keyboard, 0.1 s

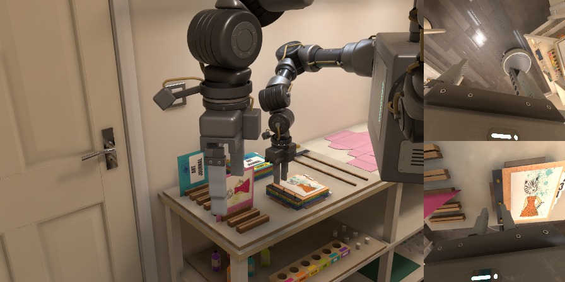R 208 634 1289, 0 100 0, 74 0 67, 28. L 13 274 542, 0 100 0, 25 0 97, 110. Base. Camera 1521, -1 35 94, 100 4 0

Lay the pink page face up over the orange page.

R> a8 r12 s5 q5
